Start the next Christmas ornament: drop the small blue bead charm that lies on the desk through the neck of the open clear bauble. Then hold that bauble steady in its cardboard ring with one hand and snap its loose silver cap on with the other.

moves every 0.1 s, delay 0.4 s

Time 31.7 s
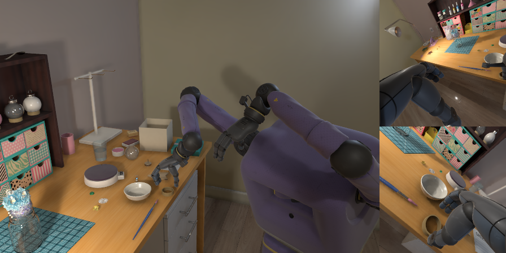C521 R478655518500600500405500532072t517495605i526583607m507583607e504592586 L529608474486596523578496563083t517511604i526408607m507408607e596590420

R475497544501517500500e510504516 L480523508515503509500
R475497544501517500500e512497512 L480522508515503510500
R475497544501517500500e512493508 L481523507515503510500
R474497544501517501500e508496506 L481523508514503510500
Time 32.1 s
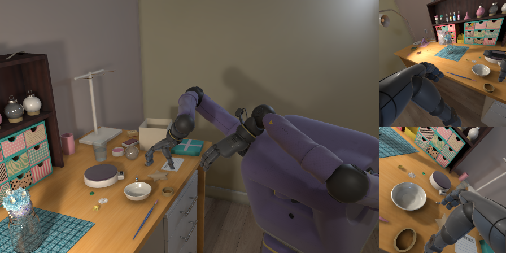C521 R469644532500600499413501549083t517491605i526590607m507590607e508598597 L519618478474586544582495557083t517511604i526408607m507408607e593603413

R474497544501517501500e503502505 L480524508514503510500
R475497544500517500500 L480524509514503510500
R475497544500517500500 L480524508515503510500
R475497544501517500500 L480523508515503510500
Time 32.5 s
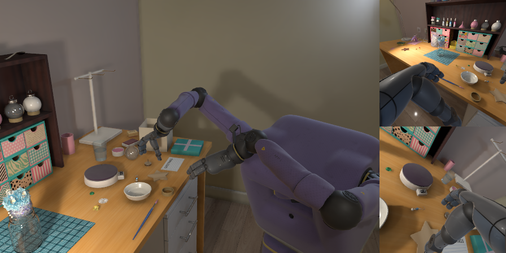C521 R457643551501600500429501570083t517491605i526590607m507590607e513597603 L510628482466570563585495552083t517511604i526408607m507408607e590620410

R476497543501517500500 L480523508514503510500
R479498539501515501500 L483520508512503508500e498537511
R482497533501512501500 L486517506510502507500e499529511
R488497522500509500500 L491511504507501505500
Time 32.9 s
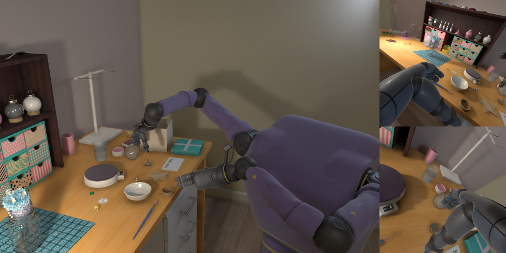C521 R445642571501600499450501586083t517491605i526590607m507590607e513599604 L500639487460548578588497547083t517511604i526408607m507408607e588639411

R494497513500506500500 L496506503505501503500
R499498506 L499501501
hold
R502498500
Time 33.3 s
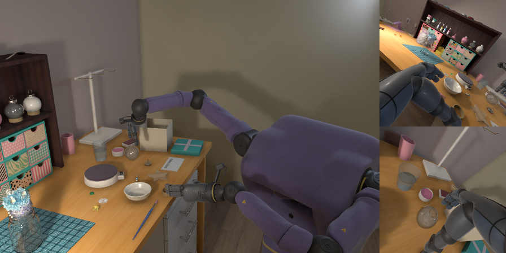C521 R435642586500600500469500595083t517491605i526590607m507590607e510600602 L492647490459530586590500543083t517511604i526408607m507408607e587653415

hold
hold
hold
hold
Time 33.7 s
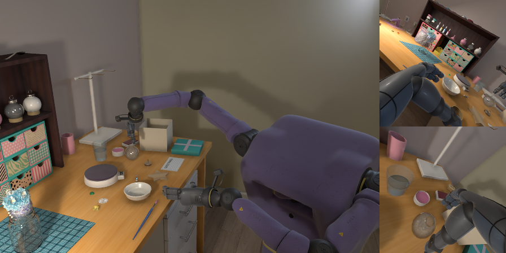C521 R434641589501600500472500596083t517491605i526590607m507590607e510600602 L491648491459526587591500543083t517511604i526408607m507408607e587654416

L502497500
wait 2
L502498500
hold
Rt500502501i500498500m500498500
R502502501
R501507501
R500513500
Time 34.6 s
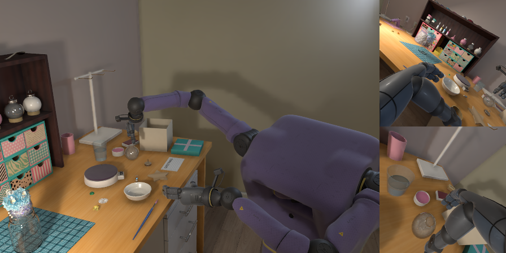C521 R434641589501600500472500596083t517491605i526590607m507590607e510600602 L492648491459526587591500543083t517511604i526408607m507408607e587654416

R499518500
R499520501
R499521501
R499521501
R499521501
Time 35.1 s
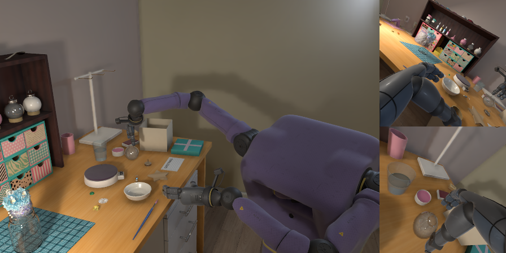C521 R434646589501600500472500596080t517493605i526588607m507588607e509603602 L492648491459526587591500543083t517511604i526408607m507408607e587654416

R500516501
R501511500
R502504500
R502500501
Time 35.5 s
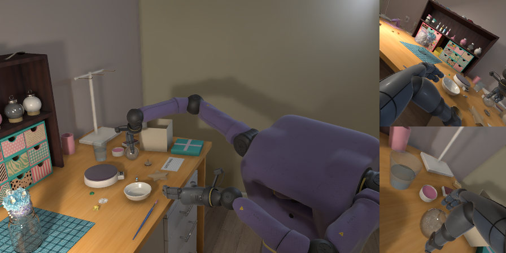C521 R432657589501600500472500596080t517493605i526588607m507588607e507608603 L492648491459526587591500543083t517511604i526408607m507408607e587654416

hold
hold
hold
hold
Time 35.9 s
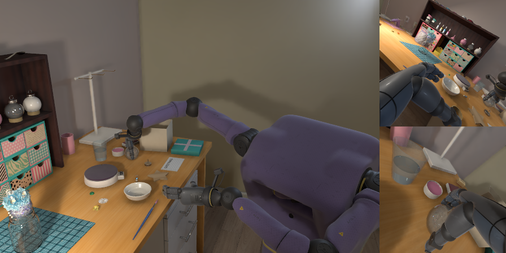C521 R432661589500600500472500596080t517493605i526588607m507588607e506610603 L492648491459526587591500543083t517511604i526408607m507408607e587654416

hold
hold
R503498500
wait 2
Rt500503500i500496500m500496500
Rt500505500i500495500m500495500
Ri500495500m500495500
Rt500504500i500495500m500495500
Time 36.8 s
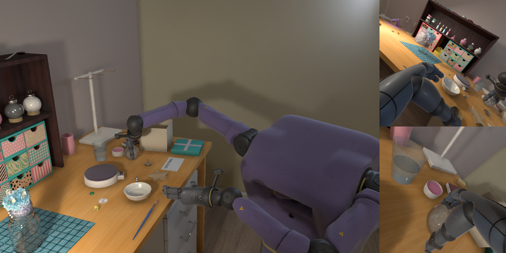C521 R432661589500600500472500596079t517493605i526588607m507588607e506610603 L492648491459526587591500543083t517511604i526408607m507408607e587654416

Rt500505500i500495500m500495500
Rt500505500i500495500m500495500
Rt500505500i500495500m500495500
Rt500499500i500495500m500501500
Rt500499500i500495500m500501500
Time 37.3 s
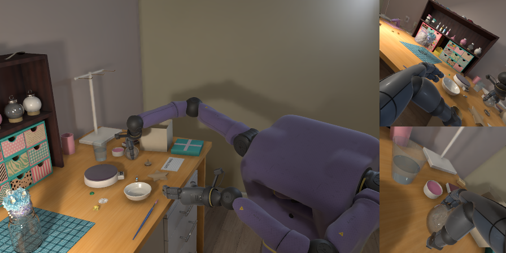C521 R432661589501600500472500596067t517499606i526581607m507581607e506610603 L492648491459526587591500543083t517511604i526408607m507408607e587654416

hold
hold
Ri500495500
hold
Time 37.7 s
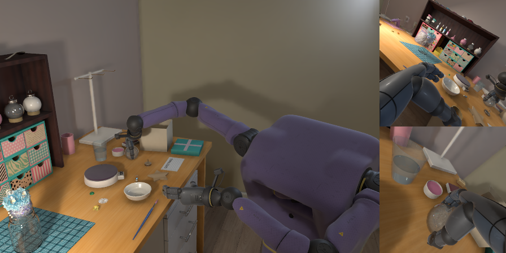C521 R432661589501600500472500596062t517500605i526578607m507578607e506610603 L492648491459526587591500543083t517511604i526408607m507408607e587654416

Rt500505501i500498500m500499500
Ri500497500
hold
Rm500498500
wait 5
R502492501
R502486501
R503476500
R504467498500499501500e503483494
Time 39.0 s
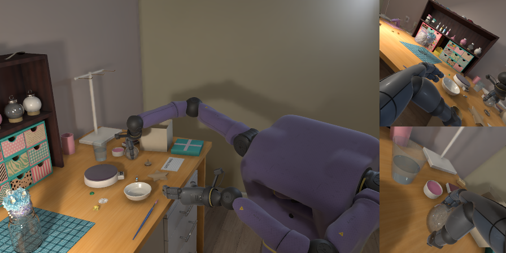C521 R432661589501600500472500596061t517501606i526577607m507577607e506610603 L492648491459526587591500543083t517511604i526408607m507408607e587654416

R508461490500495501500
R515462481500491500500
R521475471500487500500
R525489464500484500500
